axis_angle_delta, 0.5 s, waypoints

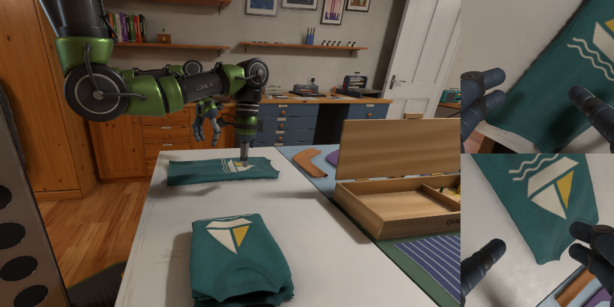R 451 -281 103, 38 29 -88, 71 52 48, 60, tips 0 -39 146, 12 38 146, -12 38 147. L 447 -83 94, 0 0 -100, 3 -100 0, 59, tips 0 39 145, 12 -38 147, -12 -37 147. Base. Camera -39 -719 362, 64 67 -37, 73 -68 3

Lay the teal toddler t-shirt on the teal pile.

right position: -2.1 1.2 -0.6; rotation: -0.25 0.18 0.95 37.1; gripper: 6.0; thumb: 0.0 0.0 0.0; index: 0.0 0.0 0.0; middle: 0.0 0.0 0.0
left position: 1.7 -0.7 -0.2; rotation: 0.02 -0.01 1.00 9.3; gripper: 5.9; thumb: 0.0 0.0 0.0; index: 0.0 0.0 0.0; middle: 0.0 0.0 0.0
